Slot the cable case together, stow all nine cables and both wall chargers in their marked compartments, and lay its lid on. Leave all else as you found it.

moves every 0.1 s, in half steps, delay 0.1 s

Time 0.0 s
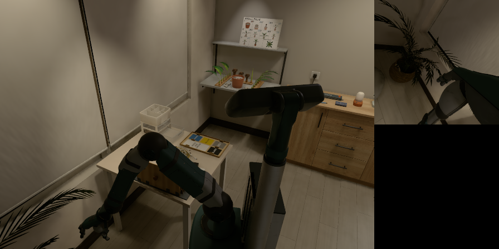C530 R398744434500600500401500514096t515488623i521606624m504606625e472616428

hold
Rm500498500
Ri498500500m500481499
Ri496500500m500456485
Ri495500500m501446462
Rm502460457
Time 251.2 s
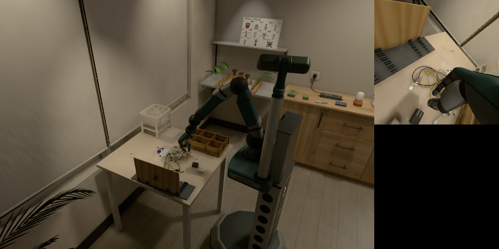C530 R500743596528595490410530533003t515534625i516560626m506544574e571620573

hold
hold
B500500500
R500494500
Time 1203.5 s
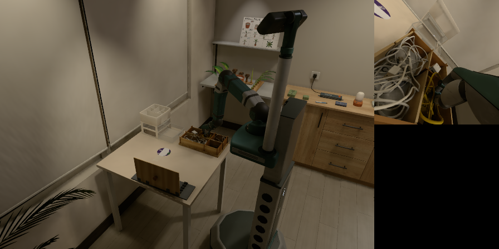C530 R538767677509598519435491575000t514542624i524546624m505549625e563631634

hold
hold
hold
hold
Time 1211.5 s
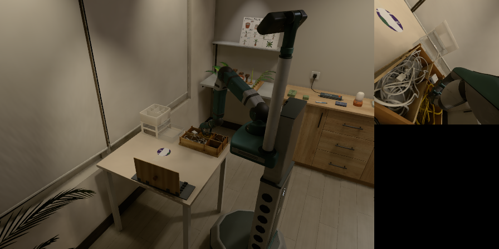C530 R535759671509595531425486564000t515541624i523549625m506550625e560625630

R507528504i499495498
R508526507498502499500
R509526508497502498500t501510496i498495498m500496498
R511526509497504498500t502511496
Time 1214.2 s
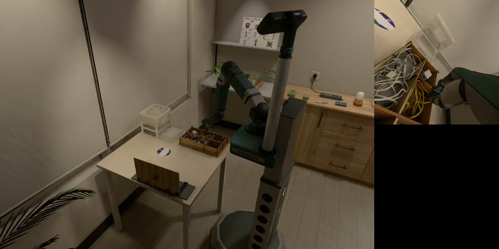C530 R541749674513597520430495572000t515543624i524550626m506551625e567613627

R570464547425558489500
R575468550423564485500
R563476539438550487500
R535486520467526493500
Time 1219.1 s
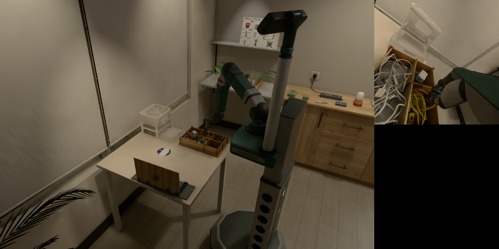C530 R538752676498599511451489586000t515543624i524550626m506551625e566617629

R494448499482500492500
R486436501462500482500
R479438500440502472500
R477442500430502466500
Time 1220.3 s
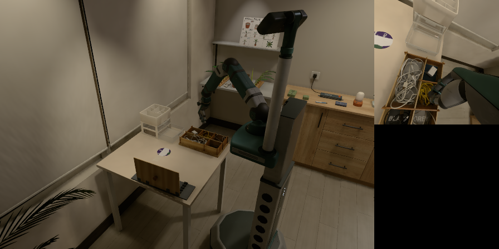C530 R534733673525586456457551575000t515543624i525550625m506551625e566609624

R515540435522486510500
R520550417529482514500
R520550417529482514500
R519552419529482514500
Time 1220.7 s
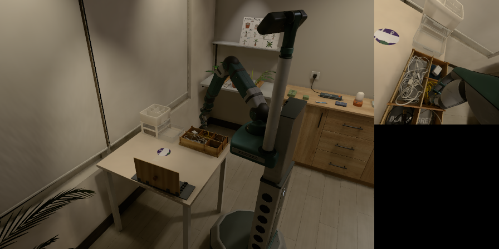C530 R536740663523592469449539577000t515543624i525550625m506551625e566605621

R517552422527484513500
R515552439522486510500
R508554458515490506500
R499550481
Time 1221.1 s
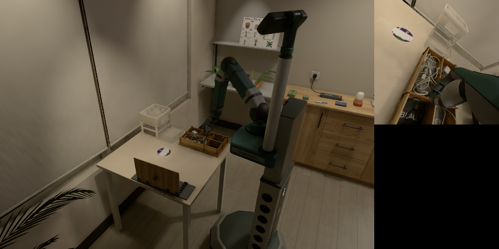C530 R540752648517598490436518575000t515543624i525550625m506550625e561610621

R492540498503498502500
R483522509502498501500
R479510513500498500500
R477504516500498500500t501506498i498494499m500497499
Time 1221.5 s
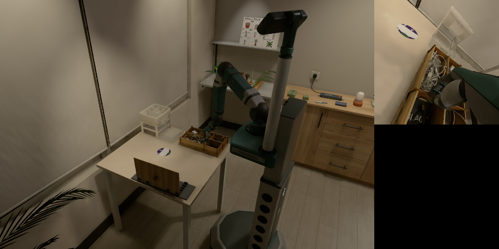C530 R538759648515599493435516574000t515543624i525550625m506550625e558615623

R477506516500498500500t501510497i498493498m500495498
R479510516i498493498
R483516513500498500500m499495497
R486520513
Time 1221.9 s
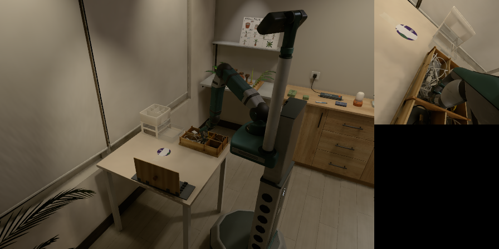C530 R534761651516598493434516573000t515543624i525548625m507550625e556618624

R487522511
R490524510m500495498
R490522510
R491512508
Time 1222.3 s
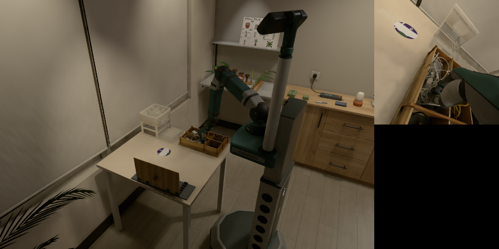C530 R532766653516598493433516573000t515543624i524548625m506550625e555623625

R492498507
R495470504
R499444502t501510496
R500430500
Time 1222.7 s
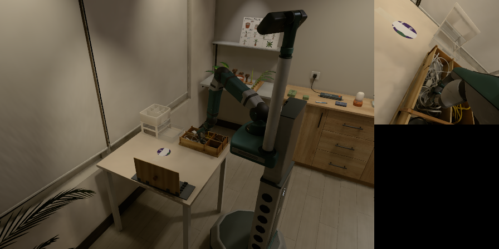C530 R530764654516599493433516573000t515543624i525548625m506549625e555622625

R500434500
R500458500
hold
R500498500t501510497
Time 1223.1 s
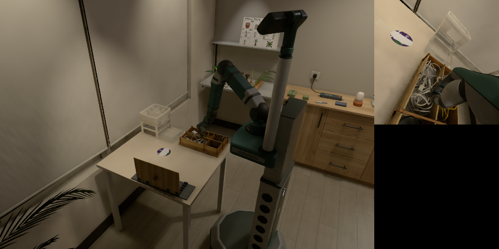C530 R530752654515599493433516573000t515543624i525548625m506549625e558610620

hold
Rt500501500i499501500m500500499
Rt500499500i500502500m500501500
Ri500502500
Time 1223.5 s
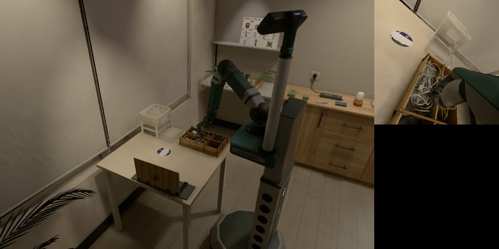C530 R530752654516599493433516573000t515542624i524548625m507550625e558610620

R500498500t501502499
hold
hold
Rm500499499
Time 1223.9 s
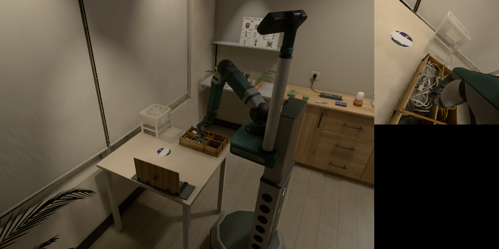C530 R530751654516599493433516573000t515541624i524548625m506551626e559610620

hold
hold
hold
hold
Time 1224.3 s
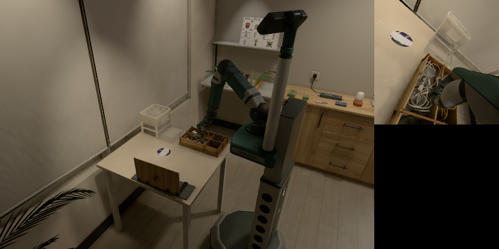C530 R530751654516599493433516573000t515541624i524548625m506550625e559610620

hold
hold
Rt500502499
hold
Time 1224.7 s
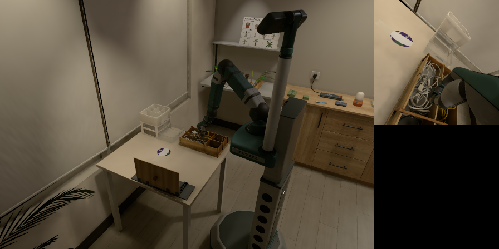C530 R530751654516599493433516573000t515541624i524548625m506550625e559610620

Rt500503499
Rm500498499
hold
hold
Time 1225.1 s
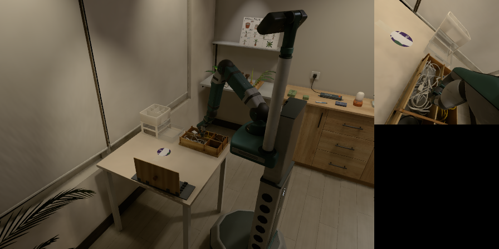C530 R530751654516599493433516573000t514541624i524548625m507550625e559610620

Rm499499500
hold
hold
hold
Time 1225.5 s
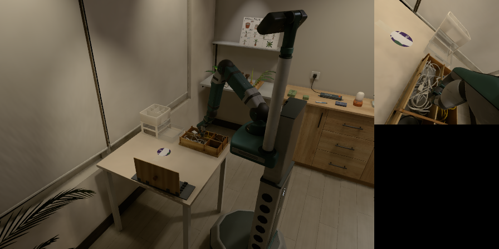C530 R530751654516599493433516573000t514541624i524548625m506550625e559610620

hold
hold
hold
Ri501503500
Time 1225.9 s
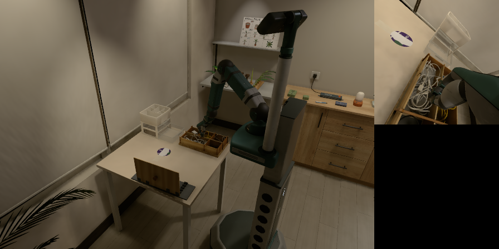C530 R530751654516599493433516573000t514541624i524548625m506550625e559610620

hold
hold
Rt500502498
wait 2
R515500511484534507500
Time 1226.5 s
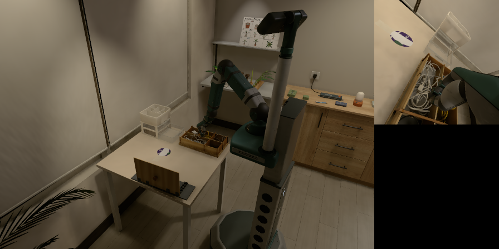C530 R530751654516599493433516573000t514541623i524548625m506550625e559610620

R527498521468570511500t501503499
R536496526461590515500m500499499
R539496525462592513500
R540496523464592509500
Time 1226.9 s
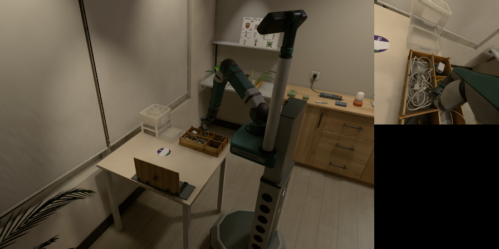C530 R535751657494594466479532592000t514541623i524548625m506550625e564610623

R540498523467594509500
R540498523469594505500
R541498521470594503500
R540496519472594500500
